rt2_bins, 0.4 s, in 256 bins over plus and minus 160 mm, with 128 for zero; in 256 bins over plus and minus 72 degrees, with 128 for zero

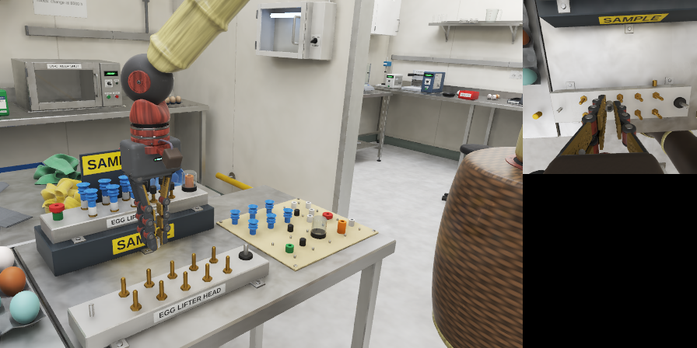R 481 531 978, -1 -1 -100, 7 -100 1, 13. Base. Camera -159 793 1319, 75 -59 -31, -60 -80 5

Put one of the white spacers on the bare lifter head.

0 121 174 124 128 128 128 255 128 128 128
